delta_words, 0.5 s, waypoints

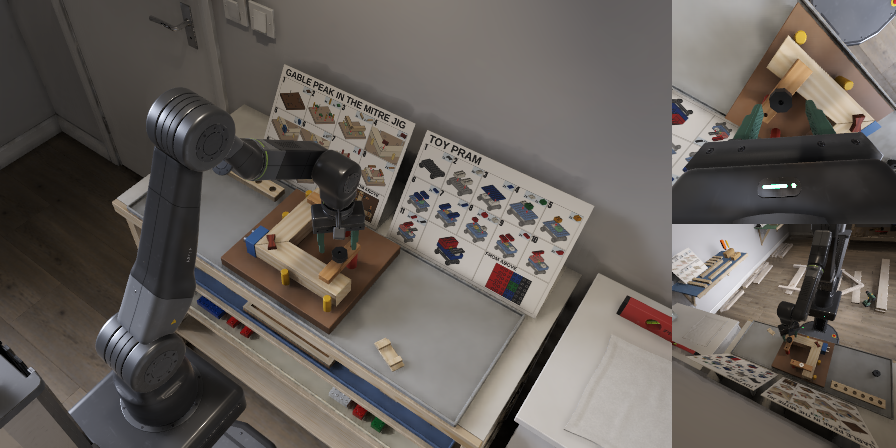R 5 1068 865, 0 100 1, -99 0 -12, 61. Base. Camera 1226, 0 75 66, 100 0 0

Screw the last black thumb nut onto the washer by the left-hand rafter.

R left 89 up 11 away 63 ccw 31 B500500500
